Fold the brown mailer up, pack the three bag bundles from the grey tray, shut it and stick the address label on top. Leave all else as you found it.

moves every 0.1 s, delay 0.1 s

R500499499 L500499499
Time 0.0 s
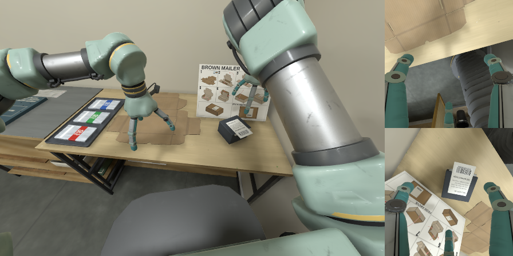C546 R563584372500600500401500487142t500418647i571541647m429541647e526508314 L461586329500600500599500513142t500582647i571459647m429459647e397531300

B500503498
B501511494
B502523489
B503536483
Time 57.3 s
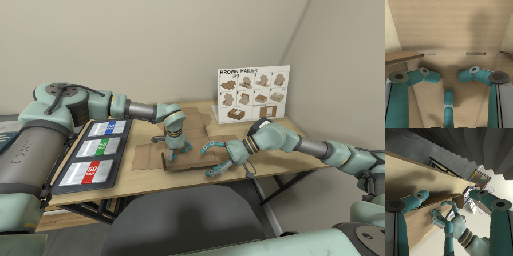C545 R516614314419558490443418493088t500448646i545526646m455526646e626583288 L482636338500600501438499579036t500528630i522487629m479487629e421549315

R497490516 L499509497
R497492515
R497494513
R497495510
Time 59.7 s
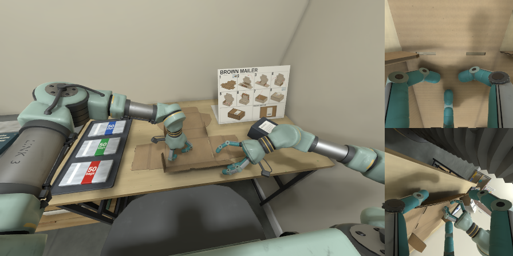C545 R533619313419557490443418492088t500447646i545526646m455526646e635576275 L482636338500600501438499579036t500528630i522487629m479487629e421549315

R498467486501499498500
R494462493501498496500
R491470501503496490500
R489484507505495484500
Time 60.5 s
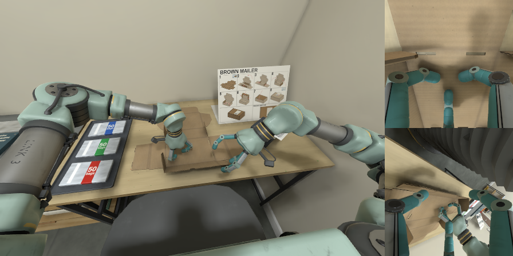C545 R528610316446584490420446476089t500447646i545526646m455526646e625573294 L482636338500600501438499579036t500528630i522487629m479487629e421549315

R486511516510492472500e454485556
R486512515509492473500
R486516513508492473500
R486521511508491474500
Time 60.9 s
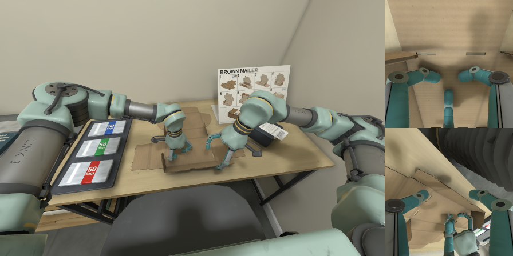C545 R525614321473596495410473465089t500447646i545526646m455526646e609568312 L482636338500600501438499579036t500528630i522487629m479487629e422549315

R486524510507490476500
R487524511505491480500
R490517515503494487500
R493510519
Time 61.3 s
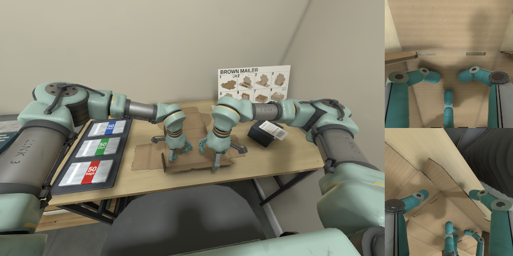C545 R522622325498600499411498454089t500447646i547526646m455526646e592564323 L482636338500600501438499579036t500528630i522487629m479487629e422549315

R496505523501499498500
R497505522i498500500
R497508519
R497511514
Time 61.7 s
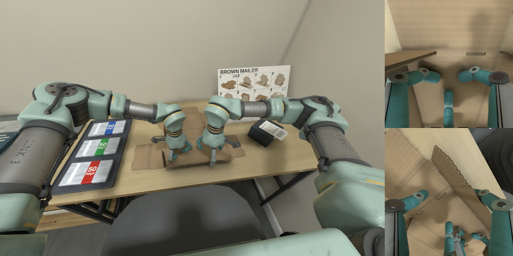C545 R520625333500600500412500453090t500447646i547527646m455526646e590564324 L482636338500600501438499579036t500528630i522487629m479487629e422549315

R498516508i497499500
R499518504
R499520502
R500519501i497498501
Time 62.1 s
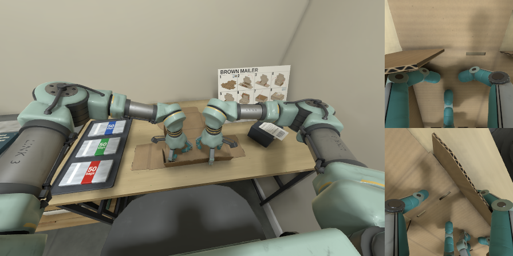C545 R520631335500600500412500453089t500447646i546527646m455526646e589568324 L482636338500600501438499579036t500528630i522487629m479487629e422549315

R500515500
hold
hold
Rm498500502 L499503498t500502503i504498504m496498504
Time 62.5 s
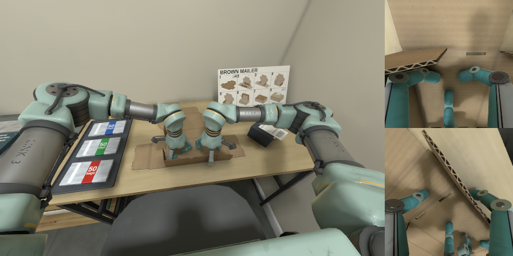C545 R520632336500600502412500453088t500447646i545526647m456526645e589569325 L482636339500600501438499579036t500528630i522487629m478487629e422549316

Rt500501501 L499497499t500509509i509495508m490495508
Rm497500502 L499487500t500526516i529484517m471484517
L498479501t500542515i536479515m464479515
L498474502t500542509i538478509m462478509
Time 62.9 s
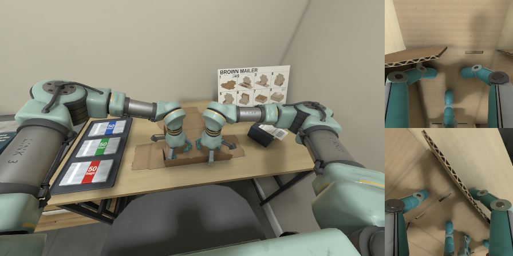C545 R520632336499600502412500453088t500447646i545526647m456526646e589569324 L482631338500600500438499579099t500559647i549471646m451471647e421546315

Rm496500502 L499472502t500529500i528484500m470483500
Rt500501501 L500468503t500509499i511494499m488493499
Rm495500502 L500468502500501500500i502499500m499499500
L500470502501505499500i498502501m504502501
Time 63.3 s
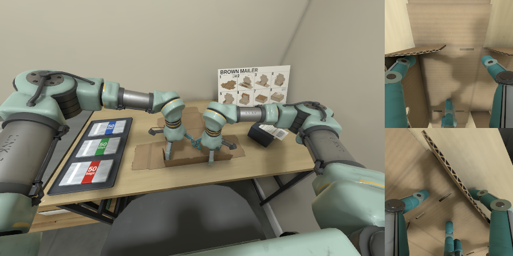C545 R520632335499600502412500453088t500448647i545526647m456526646e589569324 L482622339500600500438500579138t500575646i567461646m432461646e421540314

L502473500502509498500
Rm494500502 L503479499502511497500
L503486497502511497500
Rm493500502 L503491497502511497500i499500500
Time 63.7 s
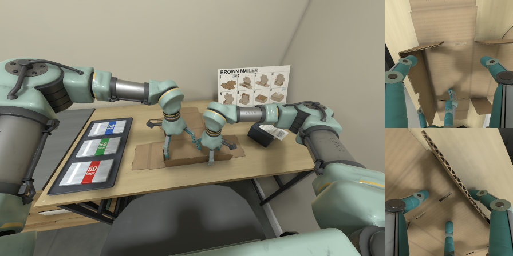C545 R520632335499600502412500453087t500448647i545526647m456526647e589569324 L483614339503600503448499585134t500575646i565463647m435462647e419535312

L503493497502512497500
Ri499500500 L504493497502514496500
Rm492500502 L504493496503515496500
Rm492501501 L505493496503516496500
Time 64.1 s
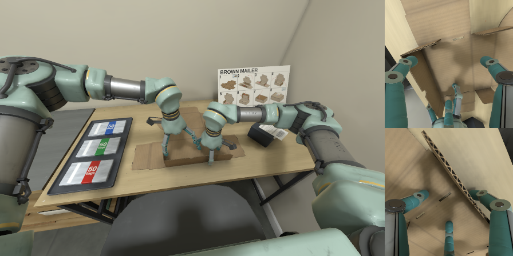C545 R520632335499600503412500453087t500448647i544526647m456526647e589569324 L484612338508600505462499593133t500575646i564463647m435462647e416534312

L505494495503517496500
Rm491501501 L505494496503517496500
Ri500500499 L505494495503517496500
Rm490501501 L505493495503517496500
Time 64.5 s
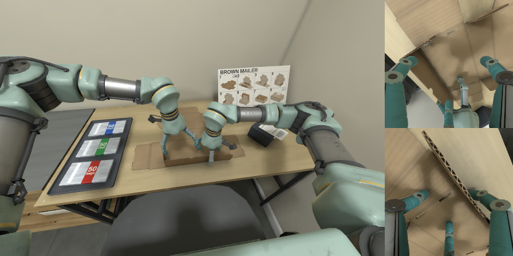C545 R520632335499600503412500453087t500448647i544526647m456526647e589569324 L486610336513599506482496598133t500575646i564463647m435462647e414534311

L505493496503517495500
Rt500501500 L504493496503517495500
Ri500500501m489501501 L504494495503516496500
L505494495504516496500
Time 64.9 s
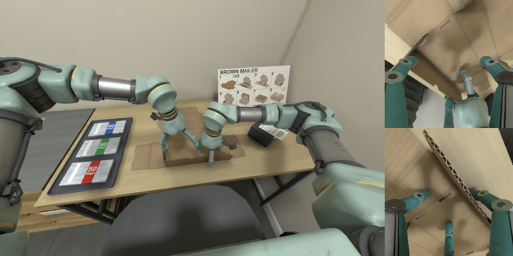C545 R520632335499600503412500453088t500448647i545527646m456526647e590569324 L488607335520598507502493600133t500575646i564463647m435462647e411534310

Ri500499501 L505494495503517496500
Rm488501500 L505494496503517495500
L505494496503517496500
L505494496503517496500
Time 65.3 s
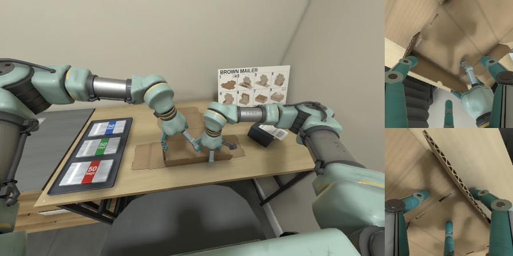C545 R520632335499600503412500453089t500447646i546527647m456526646e589569324 L490605333526596506522488597133t500575646i564463647m435462647e409535309

L505495496503516496500
L503504497502511497500
Rm487501500 L501514498
L500522500
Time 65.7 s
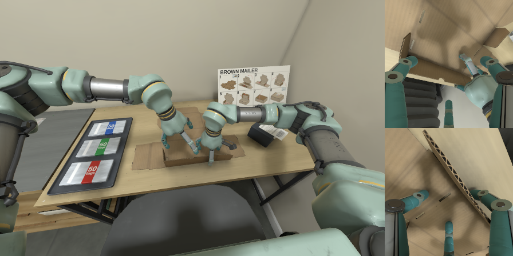C545 R520632335499600502412500453089t500447646i546527647m456526646e589569324 L492606332530595505535484592133t500575646i564463647m435462647e408537309

Rm487502501 L500524501
Ri498498500 L500524500e501513503
L499523500e502512503
L491516500
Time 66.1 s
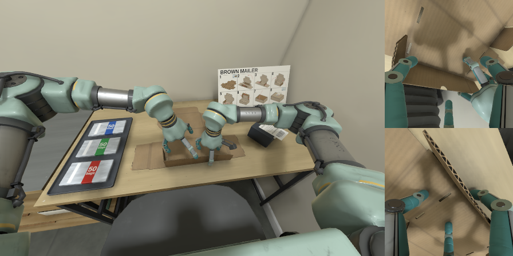C545 R520632335499600502412501453089t500447646i546526647m454526646e589569324 L492614332530595504535484592133t500575646i564463647m435462647e408541310

L482507500
L474501497
Rm489502501 L471500492
L473501486
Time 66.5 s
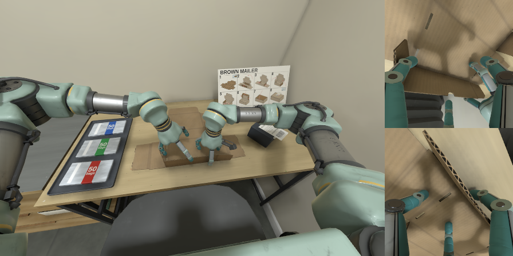C545 R520632335499600503412501453089t500448646i545526646m454526646e589569324 L483617330531595505535484592133t500575646i564463647m435462647e402543307

L476501481
Rt500501501 L482502476
L487502473
L495503471
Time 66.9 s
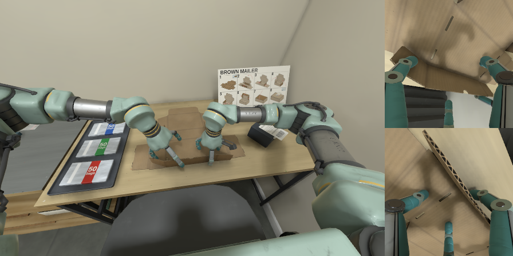C545 R520632335499600503412501453089t500447647i545526646m454526646e590569324 L477618322531595505535484592133t500575646i564463647m435462647e394543302

Ri499500501 L501503471
Rm490502502 L507503473
L510502476
L513501481
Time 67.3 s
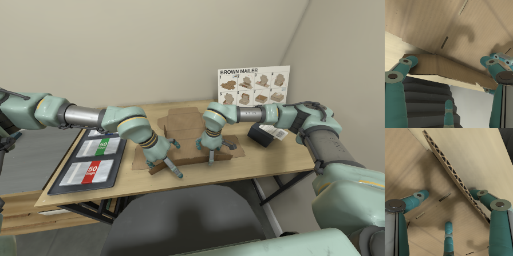C545 R520632336499600503412500453089t500447647i545526647m454526647e590569324 L479619314531595505535484592133t500575646i565463647m435462647e394544302

Ri499500500m490503501 L513501486i500499500e510499507
L509501492
hold
Rt500501500 L495499505i499499500
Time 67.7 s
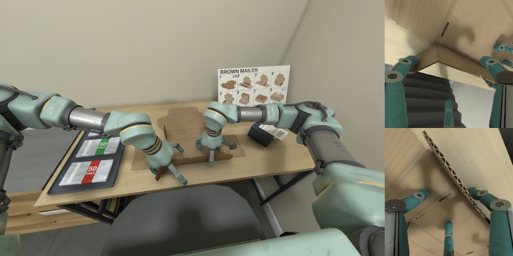C545 R520631336499600503412500453089t500448647i545526647m455526647e590569324 L482619310530595505535484592134t500575646i566463646m435462647e397543304

L489498512
Rm490503500 L485497520
L486496524
Ri499499499 L491496528i500501500
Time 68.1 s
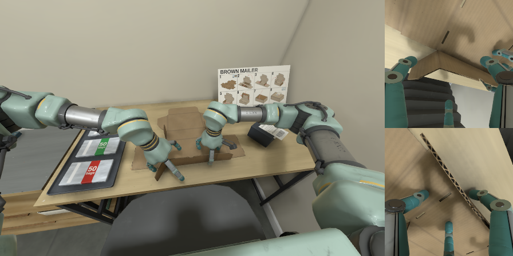C545 R520631336499600503412500453089t500448647i545526647m454526647e590569324 L478618315531595504535484592134t500575646i565462646m435462647e393543302

L497496528
L500497520
Ri501500500
hold
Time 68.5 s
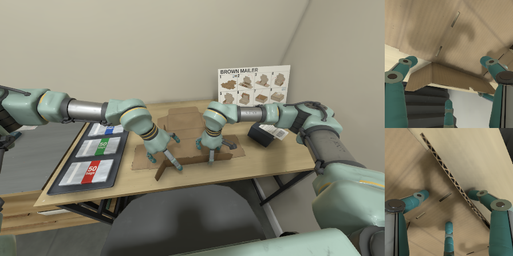C545 R520631336499600503412501453088t500448646i544525646m454527646e589569324 L477617323531595504535484592133t500575646i565463646m435462647e394542302

L500500500
Ri501501500
Rm490502500
hold
R500506499 Lt500491500i492504500m507504500
R500498498m490501501 Lt500488500i489506500m510506500
R500485497 Lt500489500i489506500m510506500
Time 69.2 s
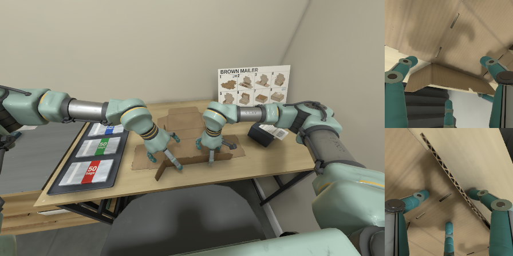C545 R520631335500600502412501453089t500448647i545526646m454527646e589568324 L477617323531595505535484592125t500570646i561465647m439464647e394542302

R501470496 Lt500493500i489506500m509506500
R501456495t500499500m500500501 L500496498t500496500i489506500m510506500
R501451494m507499500 L500493497t500496500i489506500m510506500
R498457502499503500500m509499500 L500489498t500495500i489506500m510506500
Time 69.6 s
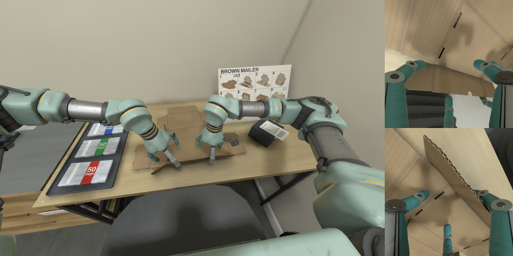C546 R520619333500600501412500453093t500448647i546526646m447527647e590561324 L477616322531595504535484592096t500560646i546473646m452473647e394542300

R494469516499508500500m507499499 L500485499t500492500i490506496m510506499
R489483530499513500500 L500482500t500491500i490506492m510506495
R486493540500517500500 L500481500t500491500i489507488m510506491
R485499545500519500500 L500481499t500492500i490506489m512507487
